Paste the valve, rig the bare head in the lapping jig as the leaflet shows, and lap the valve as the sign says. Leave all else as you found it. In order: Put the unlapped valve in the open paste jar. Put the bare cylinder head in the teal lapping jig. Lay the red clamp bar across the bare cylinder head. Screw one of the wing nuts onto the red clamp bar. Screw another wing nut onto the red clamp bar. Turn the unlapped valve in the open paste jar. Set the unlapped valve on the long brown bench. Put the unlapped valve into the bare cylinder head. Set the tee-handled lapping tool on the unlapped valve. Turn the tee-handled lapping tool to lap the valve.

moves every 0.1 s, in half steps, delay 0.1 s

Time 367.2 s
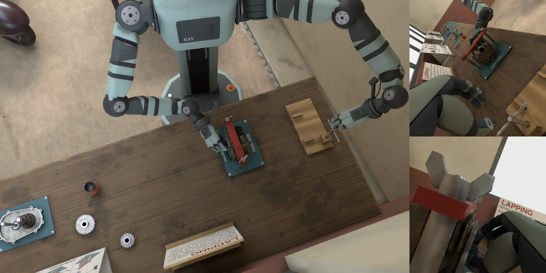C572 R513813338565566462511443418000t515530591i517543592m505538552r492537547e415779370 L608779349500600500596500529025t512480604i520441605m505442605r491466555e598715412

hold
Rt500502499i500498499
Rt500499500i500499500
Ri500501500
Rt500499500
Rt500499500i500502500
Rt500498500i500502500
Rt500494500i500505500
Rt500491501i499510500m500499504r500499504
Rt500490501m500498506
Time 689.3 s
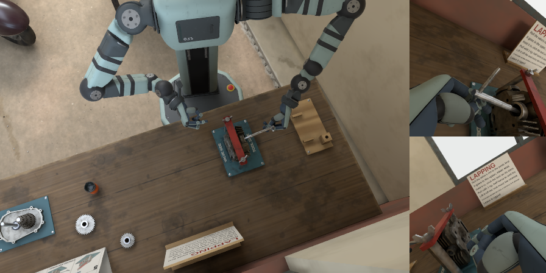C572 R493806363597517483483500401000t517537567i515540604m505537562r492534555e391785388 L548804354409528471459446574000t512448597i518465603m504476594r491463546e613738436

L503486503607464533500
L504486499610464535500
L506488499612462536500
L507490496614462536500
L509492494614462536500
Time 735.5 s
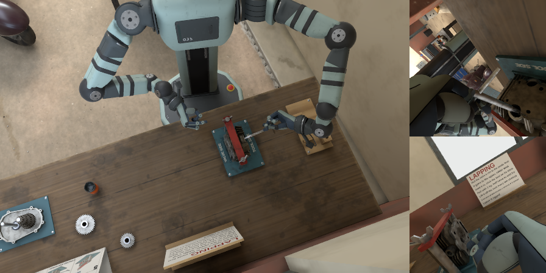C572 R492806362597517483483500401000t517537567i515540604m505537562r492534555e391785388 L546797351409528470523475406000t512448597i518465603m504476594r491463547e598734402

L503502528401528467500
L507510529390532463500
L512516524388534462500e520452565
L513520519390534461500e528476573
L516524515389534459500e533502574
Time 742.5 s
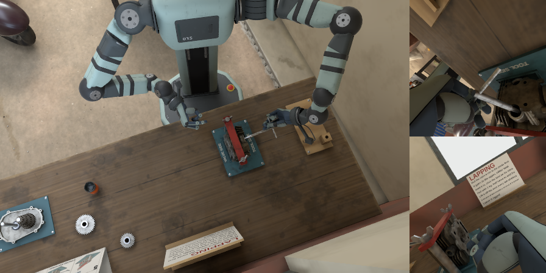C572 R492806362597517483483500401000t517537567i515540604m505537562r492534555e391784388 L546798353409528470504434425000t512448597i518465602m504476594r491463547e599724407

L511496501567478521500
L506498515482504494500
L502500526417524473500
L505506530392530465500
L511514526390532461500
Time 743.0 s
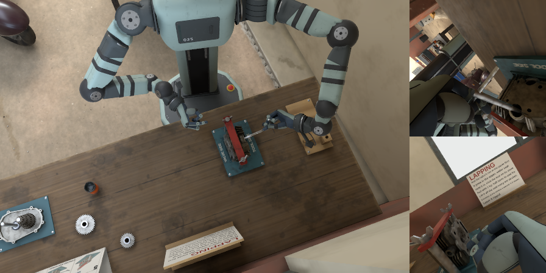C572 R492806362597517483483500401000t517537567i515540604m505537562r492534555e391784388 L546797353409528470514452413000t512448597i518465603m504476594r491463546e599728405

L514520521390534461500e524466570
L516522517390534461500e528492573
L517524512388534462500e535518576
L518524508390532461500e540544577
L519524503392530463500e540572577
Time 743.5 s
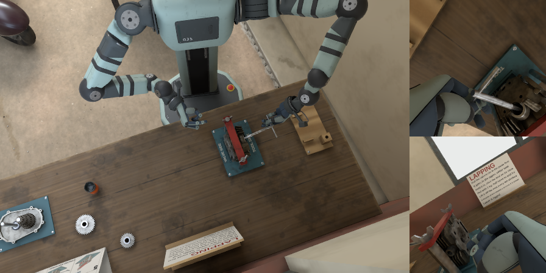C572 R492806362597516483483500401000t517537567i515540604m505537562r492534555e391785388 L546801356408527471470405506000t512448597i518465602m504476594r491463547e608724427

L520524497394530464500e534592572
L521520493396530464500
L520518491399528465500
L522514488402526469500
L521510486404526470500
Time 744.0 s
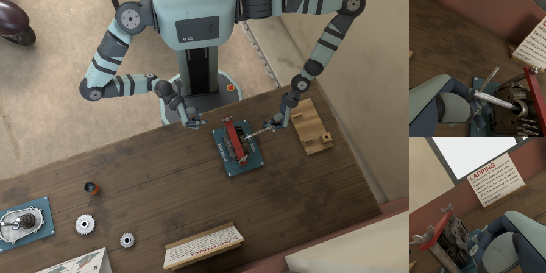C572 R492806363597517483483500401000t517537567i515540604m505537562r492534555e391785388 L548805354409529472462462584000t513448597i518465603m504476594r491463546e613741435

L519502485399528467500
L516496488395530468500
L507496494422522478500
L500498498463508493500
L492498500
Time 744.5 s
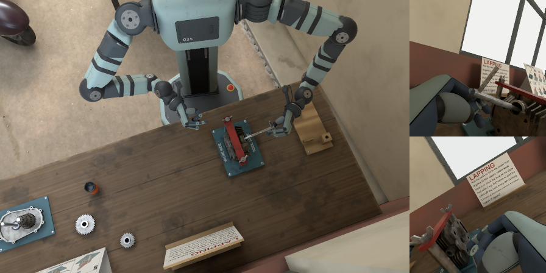C572 R492806362597517483483500401000t517537567i515540604m505537562r492534555e391785388 L549806350409530471483536592000t513448597i518465603m504476594r491463546e609752420

L487500499497500503500
L487502499
L489500499
hold
hold
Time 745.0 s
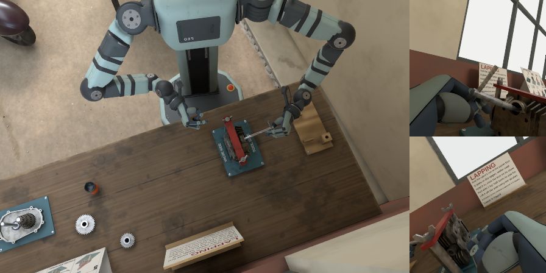C572 R493806363597517484483500401000t517537567i515540604m505537562r492534555e391785388 L549806350410529469482541590000t513448597i518465603m504476594r491464546e608754418

L499496504
L506494507
L512494507
L514494507505498503500
L509492510536488514500
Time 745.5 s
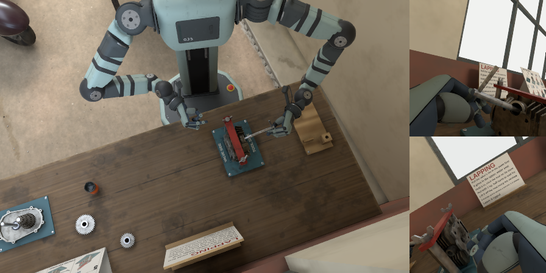C572 R492806362597517483483500401000t517537567i515540604m505537562r492534555e391785388 L549806350409529470483540590000t513448597i518465603m504476594r491463546e608753419

L504490516573476527500
L502490518591470533500
Re501498498 L502490516593470535500e517456586
L501492512595470534500e510462564
L500490510599468535500e498454519
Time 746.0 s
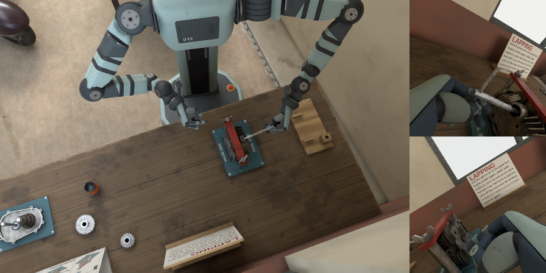C572 R492806363597517483483500401000t517537567i515540604m505537562r492534555e391784388 L548804354409529470461462584000t513448597i518464603m504476594r491463546e613741437

L502488508603466534500e487426472
L505488505608466535500e476412444
L507486502608464535500e464416431
L506486501610462535500e461436427
L508488500611462534500e461462425
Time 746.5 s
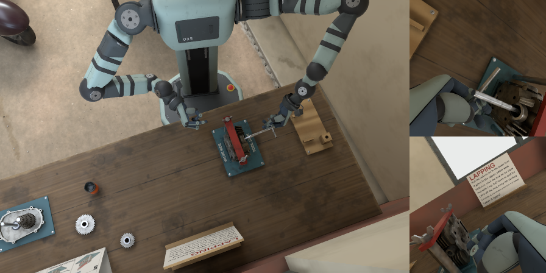C572 R492806362597517483483500401000t517537567i515540604m505537562r492534555e391784388 L547801355409528470469405505000t512448597i518465603m504476594r491463546e606722424

L510490498614462536500e465490424
L511492495614462536500e470518427
L513494493614462536500e477542432
L515496492614462538500e483566440
L513496493614462538500e493586454
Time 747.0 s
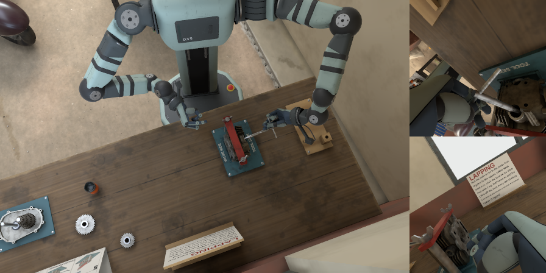C572 R492806362597517483483500401000t517537567i515540604m505537562r492534555e391785388 L546798353409528470505435424000t512448597i518465602m504476594r491463547e600723409

L512496497594468530500e500582475
L509496510517492504500e505514503
L505498521439518478500
L505504530397530466500
L507510527390534463500
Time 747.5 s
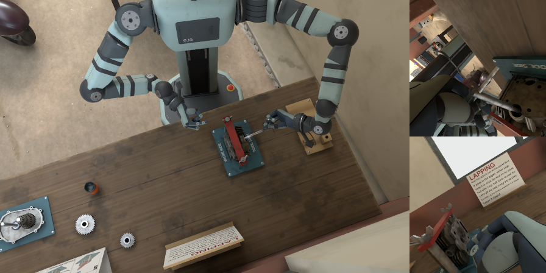C572 R492806362597517483483500401000t517537567i515540604m505537562r492534555e391785388 L545797354409528469509441419000t512448597i518465603m504476594r491463546e600726408

L512518524390534461500
L515522519390534461500
L516524515388534462500
L519524510390532461500e540536577
L519524503392532463500e542564578
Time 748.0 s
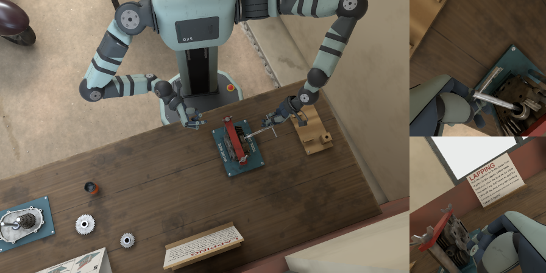C572 R492806362597516483483500401000t517537567i515540604m505537562r492534555e391785388 L546801356408527471472404498000t512448597i518465602m504476594r491463547e605720421

L520524499394530462500
L519522495394530464500
L521520493397528466500
L522516488402526469500
L521512486404526468500
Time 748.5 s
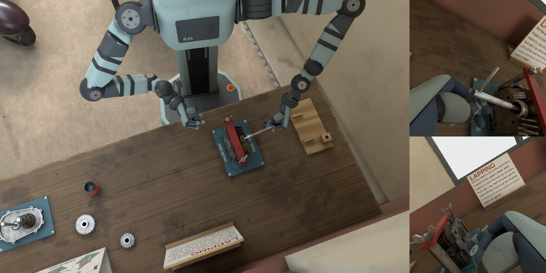C572 R492806363597517483483500401000t517537567i515540604m505537562r492534555e391785388 L548805355409528471461455581000t513448597i518465603m504476594r491463546e613739437

L519506487402526469500
L517498487395530468500
L513492495427520479500
L508490506499496504500
L505488513562476524500
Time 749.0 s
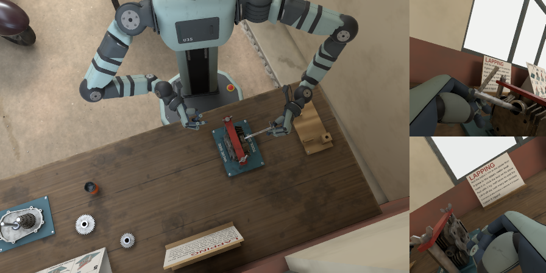C572 R492806362597517483483500401000t517537567i515540604m505537562r492534555e391785388 L549806351409530470477523595000t513448597i518465603m504476594r491463546e610749424

L502488518588470532500
L502490516593470535500
L503492512597468536500e506464550
L502490508601466535500
L504488507605466534500
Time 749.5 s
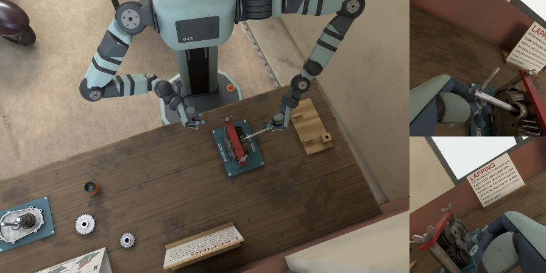C572 R492806363597517483483500401000t517537567i515540604m505537562r492534555e391785388 L548804354409528471460447575000t513448597i518465603m504476594r491463546e613740437

L505486505608466535500
L507486502610464535500
L508486500610462535500
L510488498611462534500
L511490495614462536500
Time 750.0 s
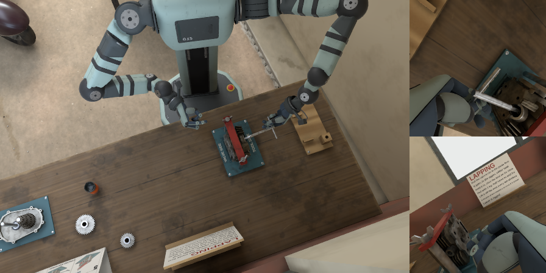C572 R492806363597516483483500401000t517537567i515540604m505537562r492534555e391784388 L546800355409528471479405477000t512448597i518465603m504476594r491463546e604720418

L513492493614462536500
L513496493614462536500
L513496493614462536500
L513496493616462535500
L514496497592470529500
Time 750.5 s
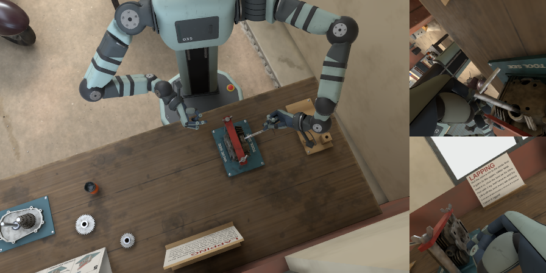C572 R492806362597517483483500401000t517537567i515540604m505537562r492534555e391784388 L546797352409528470517459410000t512448597i518465602m504476594r491463547e599728404

L513498503549482515500
L510500508516492504500
hold
hold
L508500515457512484500
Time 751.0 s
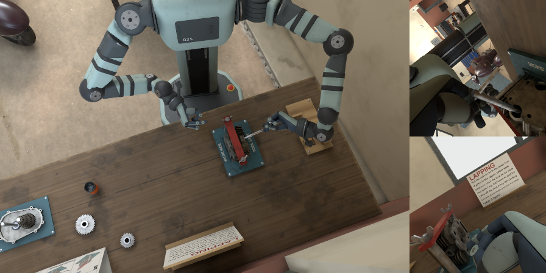C572 R492806362597517483483500401000t517537567i515540604m505537562r492534555e391785388 L546797351409528470529491405000t512448597i518465603m504476594r491463547e599739402

L506500523412526470500
L505504528392534463500
L509510527390534461500
L512516524388534462500e521452567
L515520519390534461500e528480573
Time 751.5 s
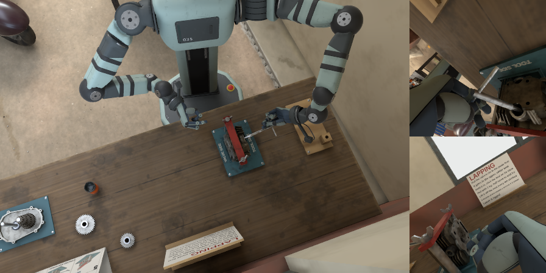C572 R492806362597516484483500401000t517537567i515540604m505537562r492534555e391785388 L545798355409527470497421438000t512448597i518465603m504476594r491463547e600723410

L518524514389534459500e533504574
L519524510390532461500e537530575
L520524505390532463500e539558575
L521524501392530463500e537582575
L519522495394528464500e532592570
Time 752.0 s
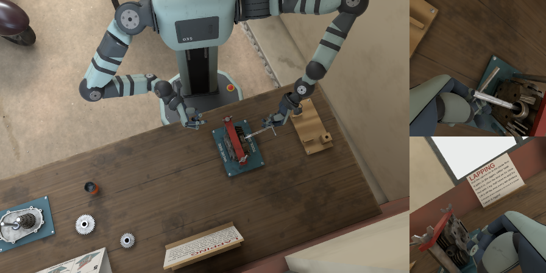C572 R492806363597516483483500401000t517537567i515540604m505537562r492534555e391785388 L546803356408527471463414536000t512448597i518465602m504476594r491463546e609725428

L521520493399528465500e520586547
L522516488401528467500
L521512486404526468500
L519506487402526469500
L517498487395528468500
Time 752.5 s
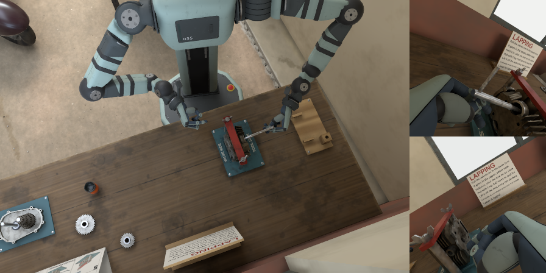C572 R492806363597517483483500401000t517537567i515540604m505537562r492534555e391784388 L549806353409530471466487593000t513448597i518465603m504476594r491463546e612742433

L513492493420522476500
L509490504492500500500
L505488513559478522500
L503488520589470534500
L502490518591468535500e513460579
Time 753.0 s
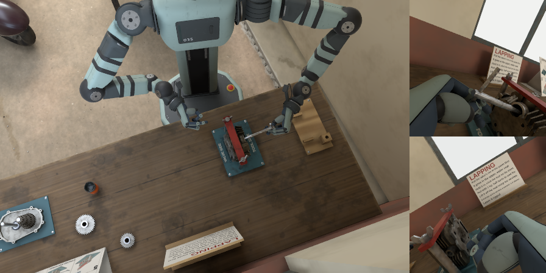C572 R492806362597517483483500401000t517537567i515540604m505537562r492534555e391785388 L549805353409530471467492594000t512448597i518465603m504476594r491463546e612743431

L503492512595468534500e504464550
L504490507601468535500e495448505
L503490505606466536500e486424466
L505486505608464535500e473410439
L507486502609464533500e463420427
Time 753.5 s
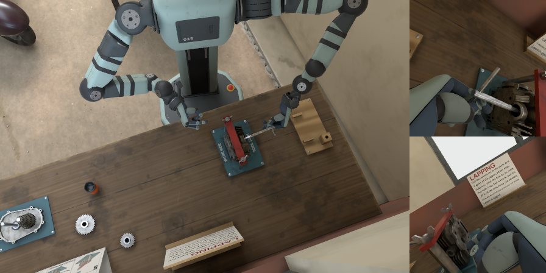C572 R492806362597517483483500401000t517537567i515540604m505537562r492534555e391784388 L547802355408528471462416538000t512448597i518465603m504476594r491463546e610728430

L508486500611462534500
L510488498612462536500
L511490495612462536500
L513492495614462536500
L513494493614462536500
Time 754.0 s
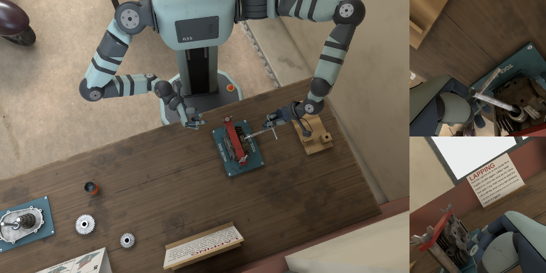C572 R492806362597517483483500401000t517537567i515540604m505537562r492534555e391784388 L546798354409528470494419441000t512448597i518465602m504476594r491463547e601721411

L515496492614462536500
L515496492614462536500
L513496501574476523500
L508498515491500496500
L504500526423522474500
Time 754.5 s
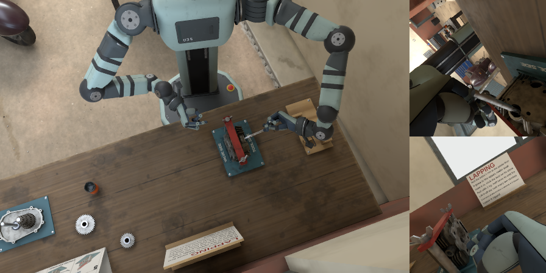C572 R492806362597517483483500401000t517537567i515540604m505537562r492534555e391784388 L546797351409528470524477406000t512448597i518465603m504476594r491463547e598735402

L505506530394532464500
L509512527390534463500
L514518521388534462500e524464570
L516522517388534462500e531490575
L517524512390532461500e538516577
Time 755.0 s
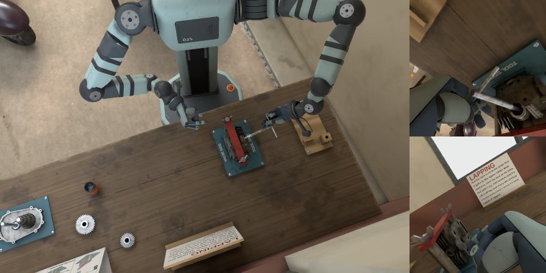C572 R492806362597516484483500401000t517537567i515540604m505537562r492534555e391785388 L545799356409527470485408464000t512448597i518465602m504476594r491463547e602720415

L518524508390532461500e539542575
L519524503392532463500e539568575
L520524499394530464500e535590574
L519522495397528466500e526594562
L520518491399528465500
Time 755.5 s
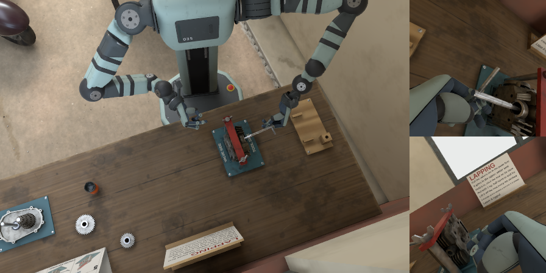C572 R492806363597517484483500401000t517537567i515540604m505537562r492534555e391784388 L547804356408528471460430559000t512448597i518465602m504476594r491463546e611732433

L522514488401526467500
L521510486404526468500
L519504487400528469500
L517496487393530469500
L513494495418522477500
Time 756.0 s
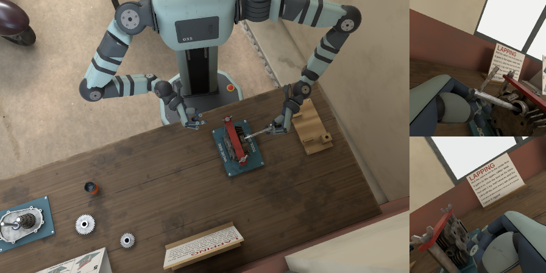C572 R492806362597517483483500401000t517537567i515540604m505537562r492534555e391785388 L549806352409530471474513596000t513448597i518465603m504476594r491463546e611746427

L511494501458510490500
hold
hold
L508492508537486516500
L505490513577474528500
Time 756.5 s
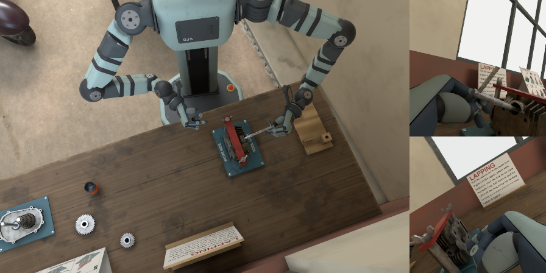C572 R492806362597517483483500401000t517537567i515540604m505537562r492534555e391785388 L549805351409530470480531593000t513448597i518465603m504476594r491463546e609751421

L502490518593468533500
Re501498498 L502492518593470533500e517458586
L503492512595470534500
L502490510599468535500
L504488507603466534500
